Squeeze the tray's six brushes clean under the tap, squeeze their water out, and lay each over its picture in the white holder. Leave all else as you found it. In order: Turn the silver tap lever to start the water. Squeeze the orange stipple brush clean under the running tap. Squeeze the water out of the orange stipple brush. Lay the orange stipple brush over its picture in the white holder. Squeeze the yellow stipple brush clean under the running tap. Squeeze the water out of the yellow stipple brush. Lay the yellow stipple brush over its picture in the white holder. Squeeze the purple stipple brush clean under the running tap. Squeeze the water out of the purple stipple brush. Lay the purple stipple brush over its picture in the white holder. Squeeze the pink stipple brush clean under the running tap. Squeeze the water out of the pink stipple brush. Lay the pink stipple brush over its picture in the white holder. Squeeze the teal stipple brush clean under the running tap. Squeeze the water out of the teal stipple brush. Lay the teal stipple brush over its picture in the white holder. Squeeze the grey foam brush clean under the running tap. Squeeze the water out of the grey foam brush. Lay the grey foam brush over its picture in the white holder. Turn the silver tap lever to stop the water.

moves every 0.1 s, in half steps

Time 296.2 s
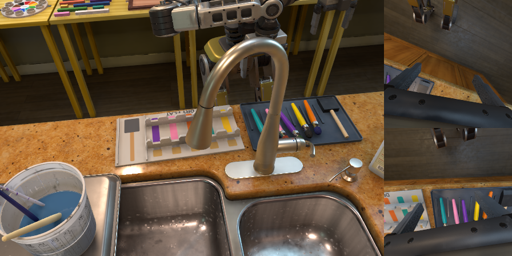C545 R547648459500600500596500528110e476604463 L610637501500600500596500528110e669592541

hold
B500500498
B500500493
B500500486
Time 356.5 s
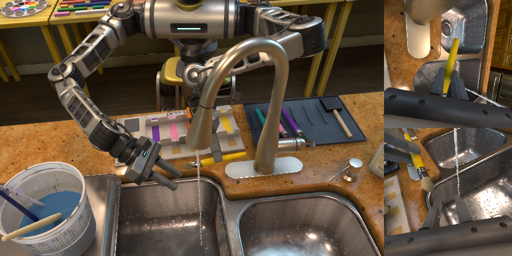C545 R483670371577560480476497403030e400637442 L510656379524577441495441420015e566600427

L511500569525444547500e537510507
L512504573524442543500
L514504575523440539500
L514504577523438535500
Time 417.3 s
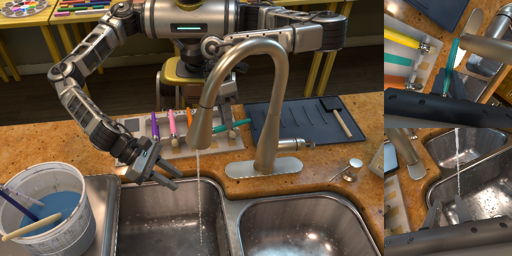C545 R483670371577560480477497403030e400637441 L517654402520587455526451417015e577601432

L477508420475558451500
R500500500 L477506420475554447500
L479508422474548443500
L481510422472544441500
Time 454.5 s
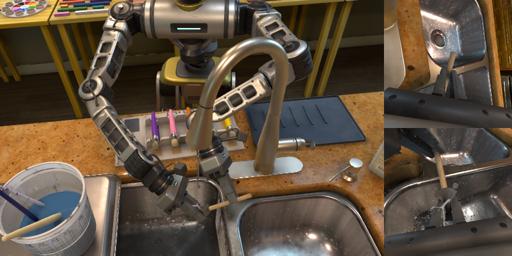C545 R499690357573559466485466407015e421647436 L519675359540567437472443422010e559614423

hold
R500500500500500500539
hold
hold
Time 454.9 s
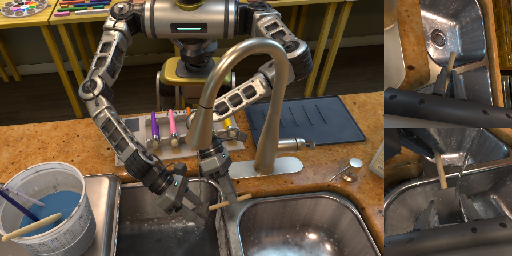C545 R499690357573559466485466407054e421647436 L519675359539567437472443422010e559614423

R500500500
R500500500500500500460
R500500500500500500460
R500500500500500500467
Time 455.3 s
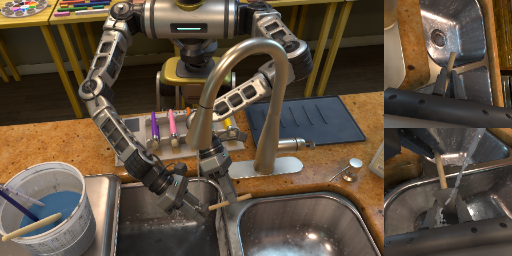C545 R499690357573559466485466407017e421647436 L519675359540567437472443422010e559614423

hold
hold
hold
R502500500500500500539
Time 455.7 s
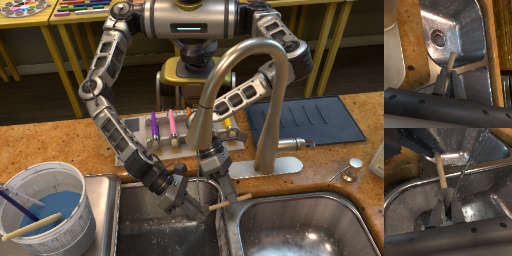C545 R499690357573559466485466407015e421647436 L519675359540567437472443422010e559614423

hold
hold
hold
R498500500
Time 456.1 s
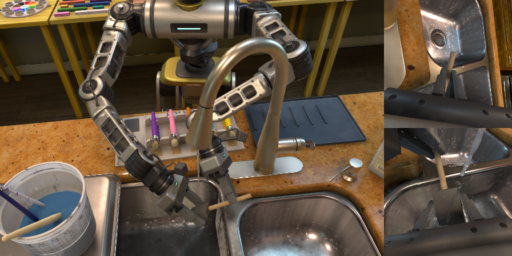C545 R500690357573559466485466407054e421647436 L519675359539567437472443422010e559614423

hold
R498500500500500500460
R500500500500500500460
R500500500500500500490
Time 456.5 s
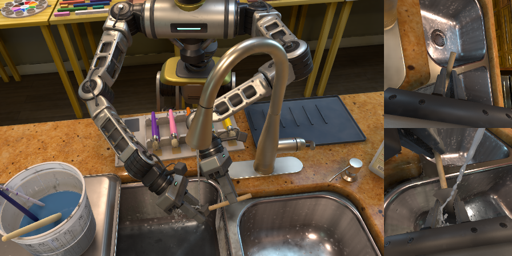C545 R499690357573559466485466407017e421647436 L519675359540567437472443422010e559614423

R502500500500500500495
hold
hold
hold
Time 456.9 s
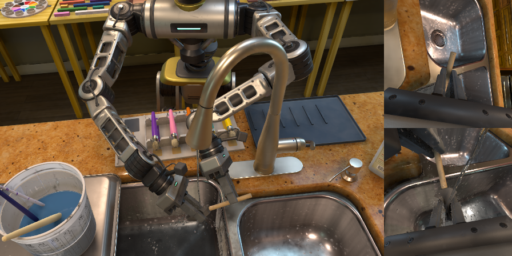C545 R500690357573559466485466407014e421647436 L519675359540567437472443422010e559614423

hold
R500500500500500498540
hold
R500500500500500500500
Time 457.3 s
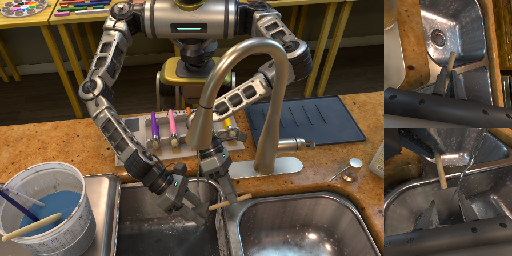C545 R500690357573559466484466407054e421647436 L519675359539567437472443422010e559614423

hold
R500500500500500500460
R500500500500500500460
R500500500500500500460
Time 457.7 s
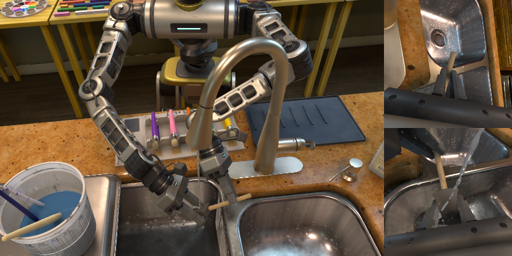C545 R500690357573559466484466407023e421647436 L519675359539567437472443422010e559614423

hold
hold
hold
R497490508500500500497 L495490511
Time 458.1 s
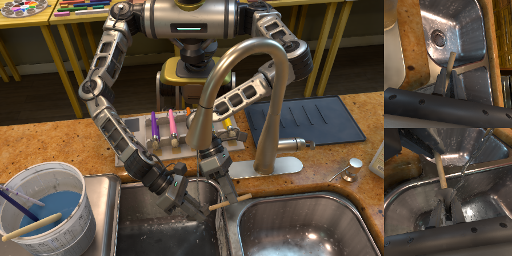C545 R500690357573559466484466407015e421647436 L519675359540567437472443422010e559614423

R491472525 L489472526e503474504
R486454542 L486454542
R483442555 L481442555
R483444553 L483444553
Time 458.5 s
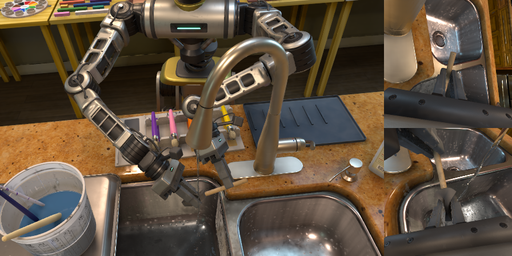C545 R497681365573559466484465407014e409642438 L516666367539567437472443423010e560608424

R486454542 L486454542
R492472527500500500539 L492472527
R498488512 L495488511
hold
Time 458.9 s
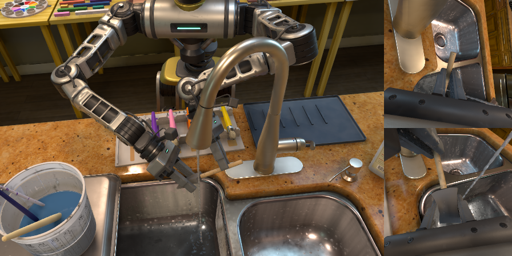C545 R494674371573559465484465408051e402638440 L514660373539567437472443423010e560604425

hold
hold
hold
R500500500500500500460
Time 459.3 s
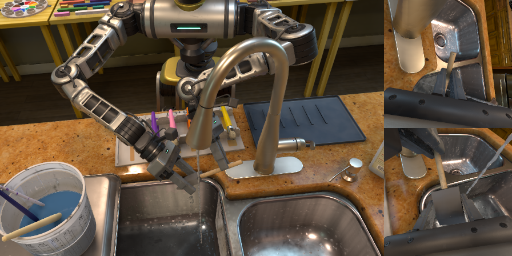C545 R494674371573559465484465408053e402638440 L514660373539567437472443422010e560604425

R500500500500500500460
R500500500500500500461
hold
hold
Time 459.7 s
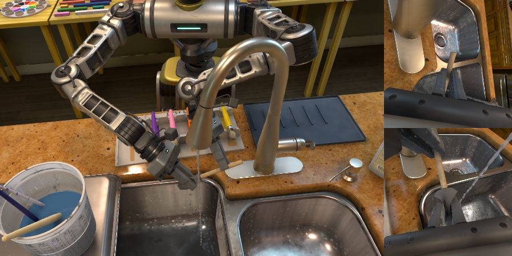C545 R494674371573559465484465408016e402638440 L514660373540567437472443422010e560604425

hold
hold
hold
R502498500500500500540
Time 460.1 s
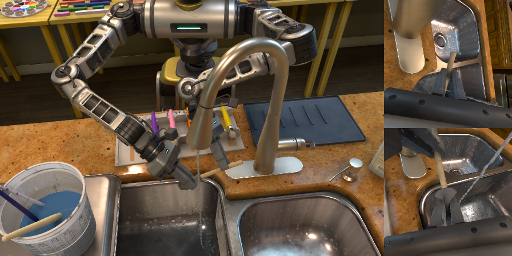C545 R494674371573559465484465408012e402638440 L514660373540567437472443422010e560604425

R502498500500500500540
R502500500500500500528
hold
R498502500500500500460
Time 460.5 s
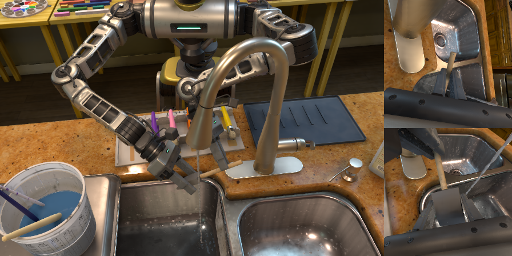C545 R495674371573559465484465408053e403638440 L514660373539567437472443422010e560604425

R498500500500500500460
R500500500500500500464
hold
R502500500500500500540
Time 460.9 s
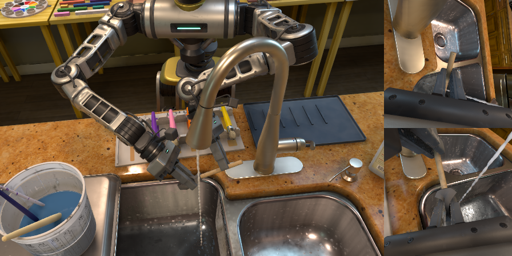C545 R494674371573559465484465408012e402638440 L514660373540567437472443422010e560604425

R500500500500500500540
R500498500500500500534
hold
R500500500500500500460
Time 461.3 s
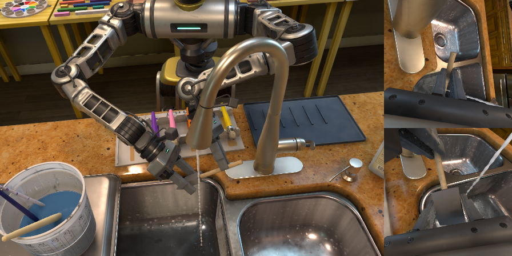C545 R495674371573559465484466407053e402637440 L514660373539567437472443422010e560604425

R500502500500500500460
R500502500500500500461
R500500500
hold
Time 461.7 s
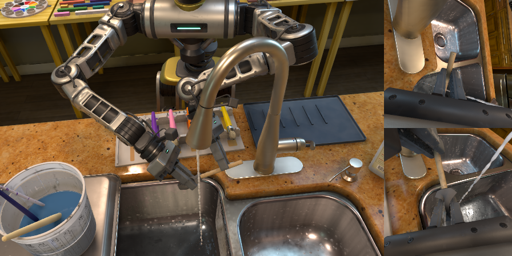C545 R494674371573559465484466407012e402638440 L514660373540567437472443422010e560604425

hold
R502500500500500500497
hold
hold
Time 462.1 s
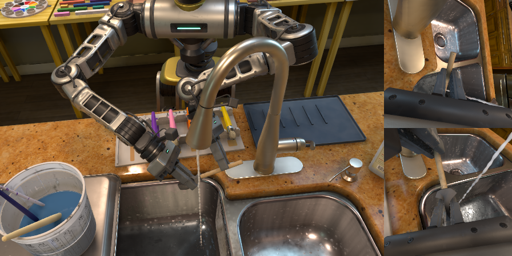C545 R495674371573559465484466407011e403638440 L514660373540567437472443422010e560604425

R500498500
hold
hold
hold
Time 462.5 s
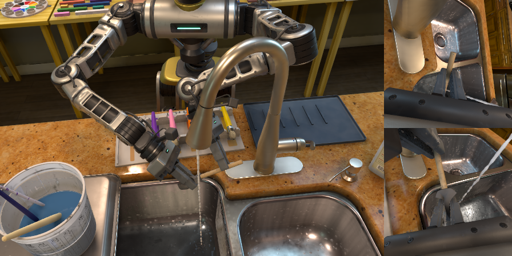C545 R495674371573559465484466407011e402637440 L514660373540567437472443422010e560604425

R500500500500500500540
R500500500500500500540
R500500500500500500538
hold
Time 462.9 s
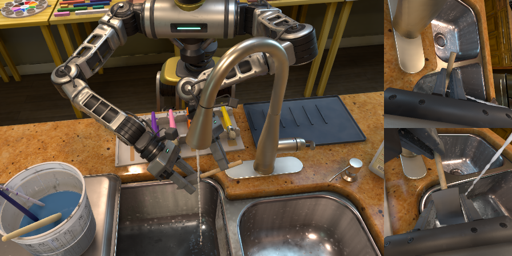C545 R495674371573559466484466407056e402637440 L514660373539567437472443422010e560604425

hold
hold
hold
hold
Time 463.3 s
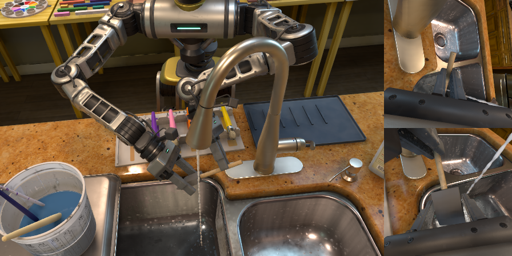C545 R495674371573559466484466407059e402637440 L514660373539567437472443422010e560604425

R479482509
R452464521
R424450533502502502500
R407450541506506503500e422460551 L496496501502502500500
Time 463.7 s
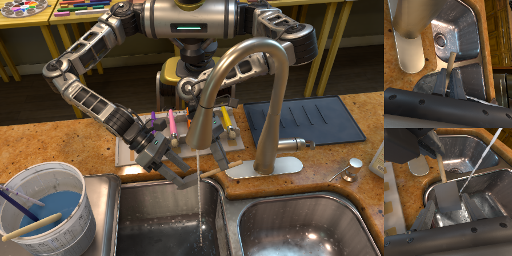C545 R485668375572560465484466407059e394634445 L514660373539567437472443422010e560604425

R391458541513510506500 L482478502514512502500
R382472540519514507500 L463458507529522504500
R380478540521518509500 L439446514543536504500
R378482541524520511500 L419448525553546505500
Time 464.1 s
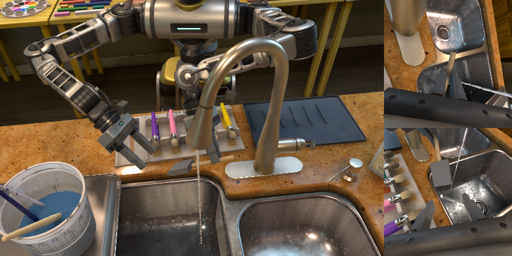C545 R461660384565567465475475406059e379627458 L506652375529579446461459418010e559601426

R376482541524520511500 L401470544553554507500e457488498
R376482541524518511500 L389498559547556508500
R378480541522518511500 L384516566542558509500
R378482541522518511500 L384522568535558507500
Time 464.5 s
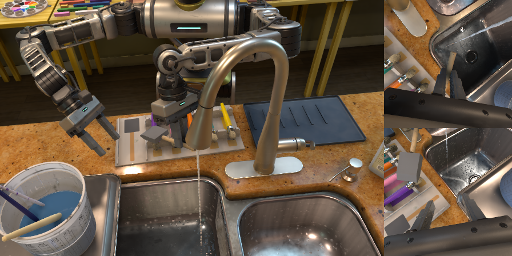C545 R435656393555578469464488408059e370622472 L483650386507596471430484430010e548601425

R382482540522518511500 L386526568529558508500
R390482537521518509500 L388528566523558509500e428526502
R413486528517514508500 L395536559517556510500e430526505
R438492520513508506500 L404544549513552508500
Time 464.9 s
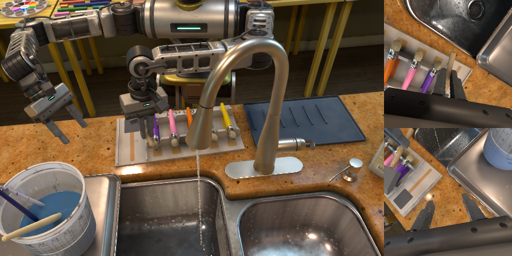C545 R412653400546585474453498412059e366620482 L459656400493599490408490463010e532607425

R469496510506504503500 L424542535509542507500
R490498503502502502500 L448530521504528503500
L475516509502514502500
hold
